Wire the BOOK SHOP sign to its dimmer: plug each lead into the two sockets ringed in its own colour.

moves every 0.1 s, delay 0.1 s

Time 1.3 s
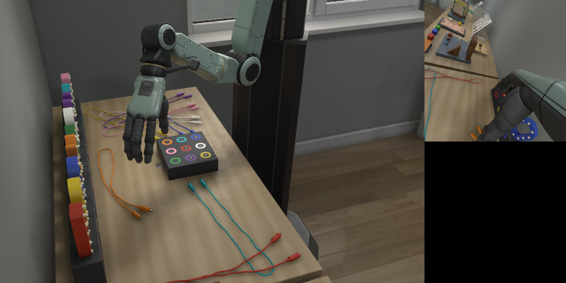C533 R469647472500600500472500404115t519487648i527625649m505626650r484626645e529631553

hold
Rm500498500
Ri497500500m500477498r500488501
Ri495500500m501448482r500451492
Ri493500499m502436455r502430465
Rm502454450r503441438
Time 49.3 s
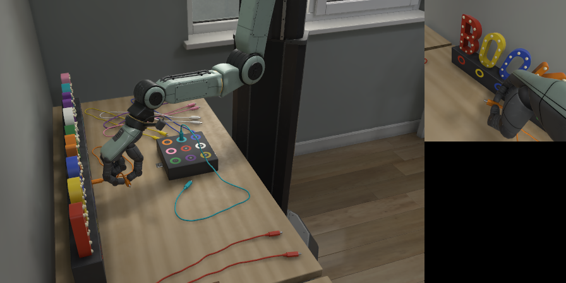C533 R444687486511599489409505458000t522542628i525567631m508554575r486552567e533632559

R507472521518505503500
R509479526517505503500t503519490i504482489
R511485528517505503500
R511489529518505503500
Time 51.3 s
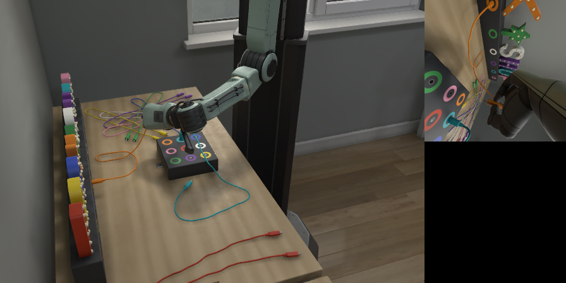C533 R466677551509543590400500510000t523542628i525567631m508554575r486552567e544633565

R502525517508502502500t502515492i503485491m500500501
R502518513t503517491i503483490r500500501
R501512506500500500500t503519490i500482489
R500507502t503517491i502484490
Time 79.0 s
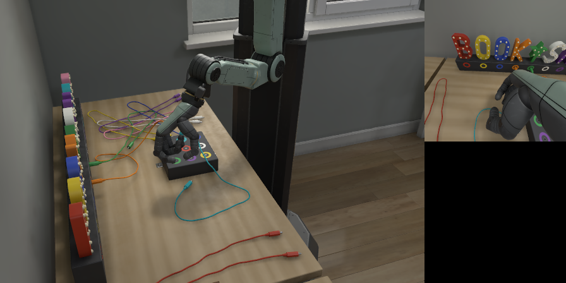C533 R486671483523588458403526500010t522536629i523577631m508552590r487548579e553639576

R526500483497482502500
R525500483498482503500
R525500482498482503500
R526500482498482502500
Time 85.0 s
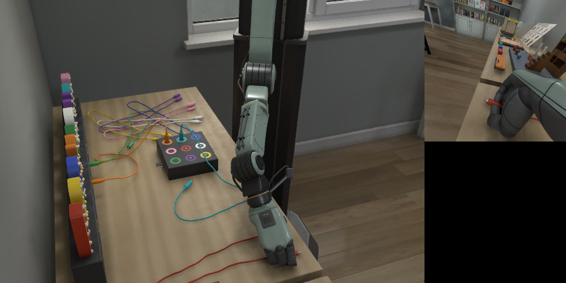C533 R555714435534594503508500400000t523542627i525567629m508552585r487548575e543636544

R501498501m500500496r500500497
R500495500t502517491m500500496r500501497
R500492500t503515492i502486492m500500496r500501497
R500489500t502511494i501490494m500500496r500501497
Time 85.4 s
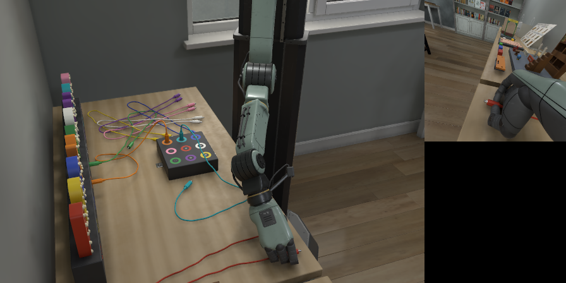C533 R555712435534594503508500400000t522542628i526567630m508552579r487549571e543636545

R500486500t502507497i501494497m500501497r500501497
R499482500500502500500
R499478500501504499500m500502499r500501498
R499473501501507497500r500502499
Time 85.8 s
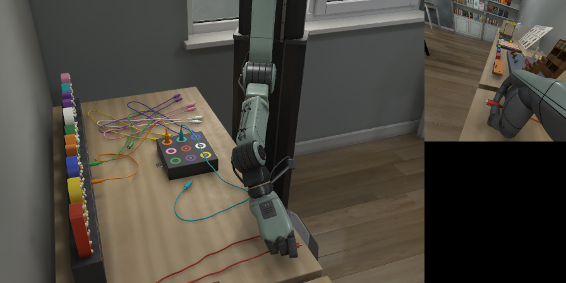C533 R555705435534594502506500400000t522541628i525568630m508553576r487550568e543637547

R497470501501511496500t502508496i502492496
R495468501501514495500
R493468501502516494500t502510495i502490495
R487471500502517493500t501512494i501489493
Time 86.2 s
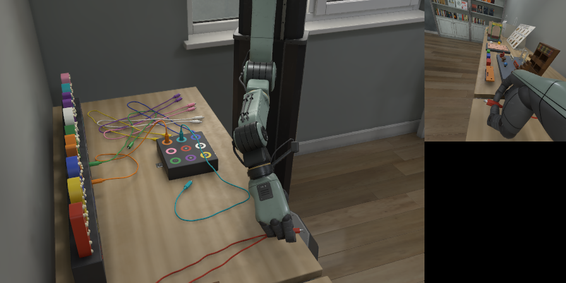C533 R554692436540591497488502401000t523541628i526568631m508554575r487552567e544638552

R480477500502518493500t502514493i502487492
R476483500502518494500t502515492i502486491
R474488500502517494500t503517491i501484490
R473492501502517494500t504516492i497487493
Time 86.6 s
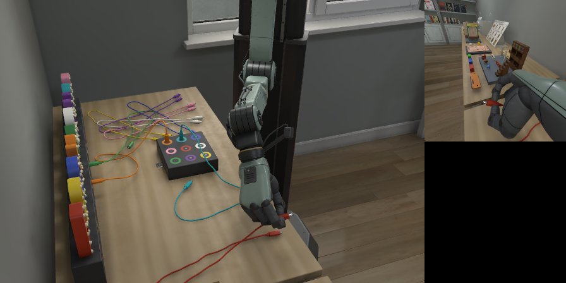C533 R545682435547587487462507408000t521542628i530566629m508554575r487552567e545638556

R473495501502517494500t504514493i499488494
R474496500502517494500t503511494i502491495
R474497500502517495500t502510495i502491495
R474497500502517495500t502508496i501493496
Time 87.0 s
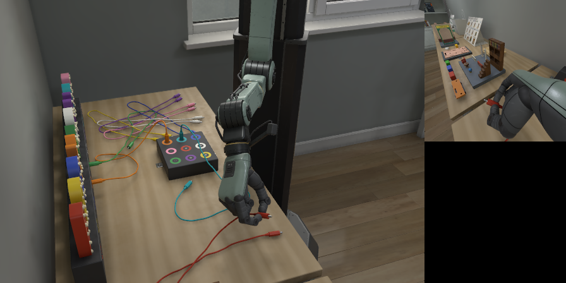C533 R533679435551583476440514421000t523541628i525567630m508554575r487552567e544638557

R474498501502518494500i501494497
R475499500502518494500t501507497
R476500500502517495500
R476499500502517495500i501493496
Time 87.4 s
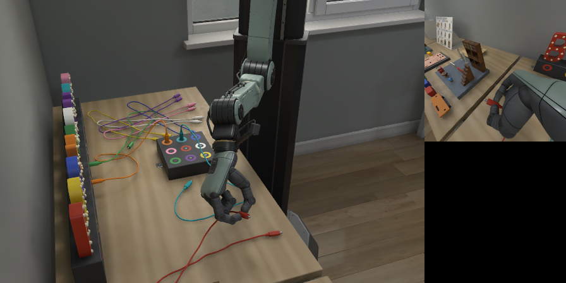C533 R522679435551579465423523440000t524541628i525568631m508554575r487552567e543638557

R476500501502518494500
R476500501502518494500t501508497i501492496
R476500501502517494500t501510496i501490495
R476500500502517495500t501509496i501491495
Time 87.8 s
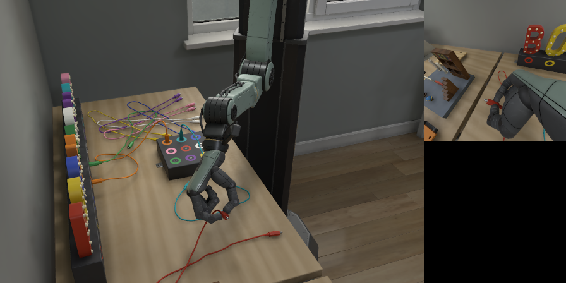C533 R511678435547575454413532463000t523542628i525568631m508554575r487552567e542638556

R477500500502518495500t501507497i501493496
R477500500502518494500
R477501500502517494500t502509496i502491495
R476500500502517495500t502511495i502489494
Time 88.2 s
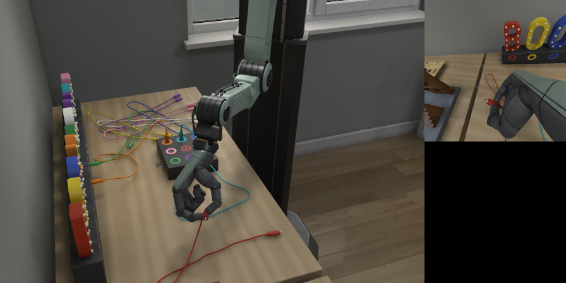C533 R500678435540572444410541488000t523542628i524568631m508554575r487552567e540638553

R476500500502518494500t502510495i502490494
R476500500502518494500
R476500499502517494500t502512494i503488493
R476501500502517494500t502514493i503486492
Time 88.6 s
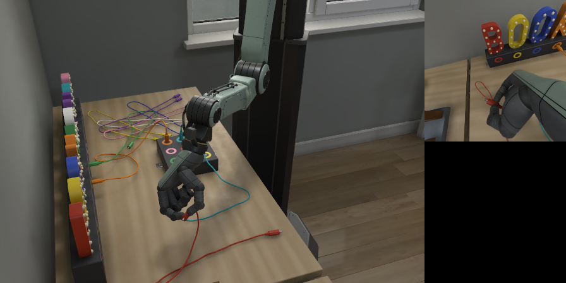C533 R489678435531570436414549513000t524542628i525567631m508554575r487552567e537636548

R475501500502517494500i502487492
R475502500503518494500i500486491
R474502499502518495500t502516492i501485490
R474504499502517495500t502517491i501484490
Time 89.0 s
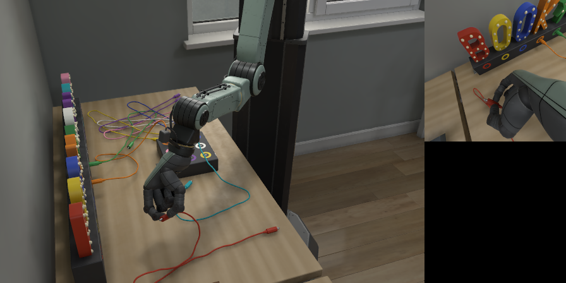C533 R477679434520570431426557536000t524542628i528567630m508554575r487552567e533634541

R474506500502517494500t502519491i500482490
R474508500502518494500i503483490
R474511499502518494500
R478518499502517494500
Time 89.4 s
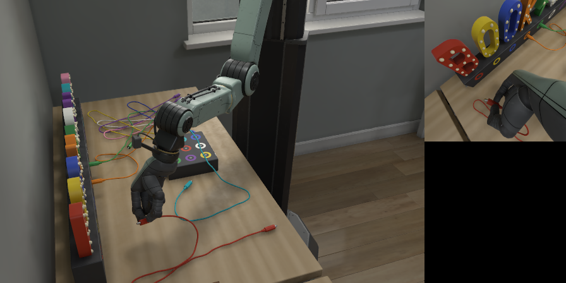C533 R465682434507570429444562555000t523542628i525567631m508554575r487552567e527631534

R484525499503517494500
R487529499503517494500
R487529497502517495500
R484526495501515495500
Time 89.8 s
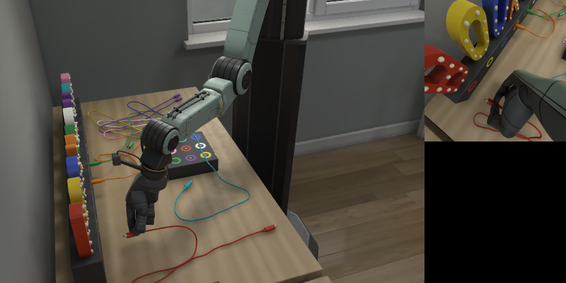C533 R457694434496572431466564569000t523542628i525567631m508554575r487552567e521626526

R480517494501511496500
R480508494501508498500
R484503496501504499500
R490501498
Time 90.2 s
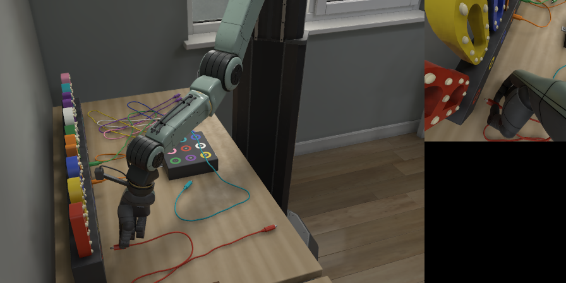C533 R449701431489573433481565574000t523542628i525567631m508554575r487552567e513618517

R496500499t503517491i504483490
R499500499t503513494i503487493
Rt502509496i502491496m500501499r500500499
Rt502508496
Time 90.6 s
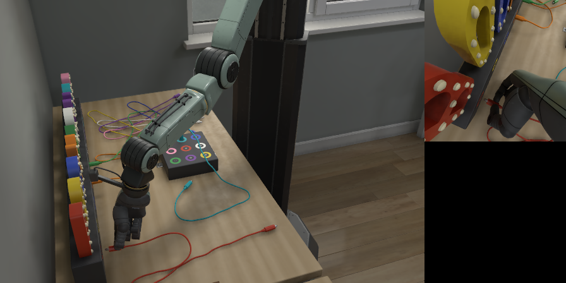C533 R447701431489574433481564574000t524542628i527567631m508554575r487552567e510615514

Ri499491495
Rm500499501r500500501
hold
hold
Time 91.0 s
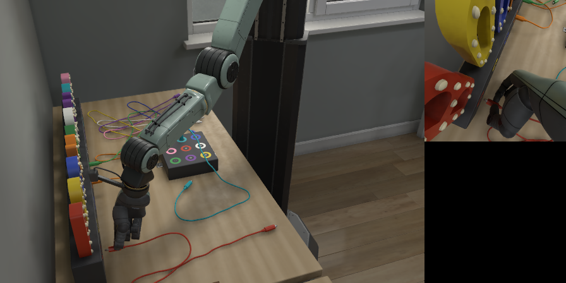C533 R447701431489574433481564574000t524542628i525567631m508554575r487552567e510615514

R499501499500499499500
R498501499501498498500
R497500499501497497500
R496500499
R496500499
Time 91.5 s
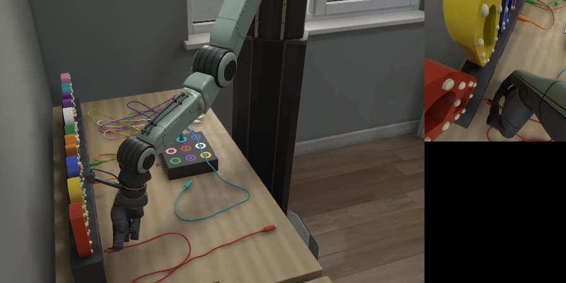C533 R446701430493574434481564574000t524542628i525567631m508554576r487552567e508613513

R497499499
R498500500
R497500500
R497500499
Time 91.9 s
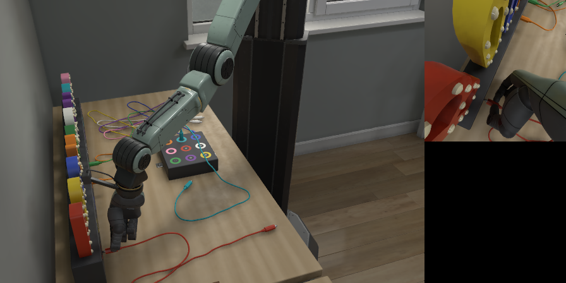C533 R445701430493575434480564574000t524542628i525567631m508554576r487552567e506611511

R496499498
R496499498t501511496i501489494
R495499498t502512494i502488492
Rt503514493i503486491
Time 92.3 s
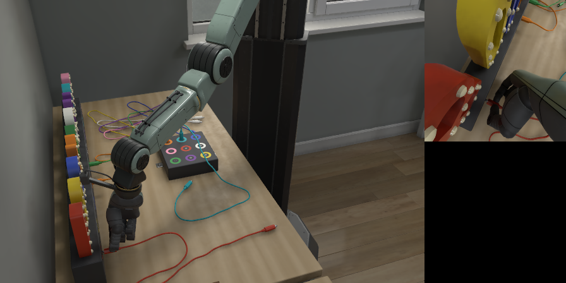C533 R444701430493575434481564574000t523542628i525567631m508554576r487552567e505610510

R496499498t503516492i503485490
Rt504518491i504483490
Ri504482489
hold
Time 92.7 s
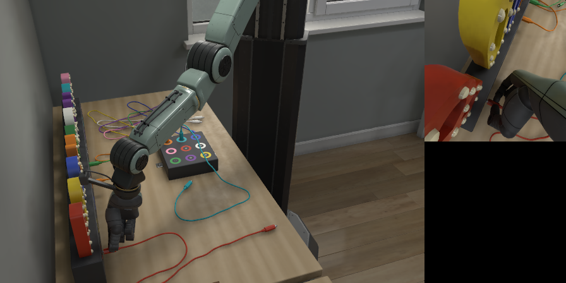C533 R444701430493575434481564574000t522542628i525567631m508554576r487552567e505609510

hold
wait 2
R496499498
R494498497
R493498497
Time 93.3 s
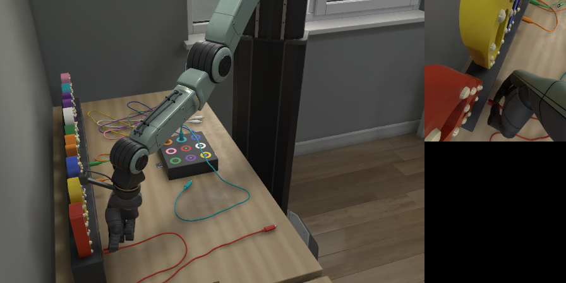C533 R443701430493575434481564574000t522542628i525567631m508554576r487552567e505609510

R492497497
R493497497
R493498497
R493498497500499500500
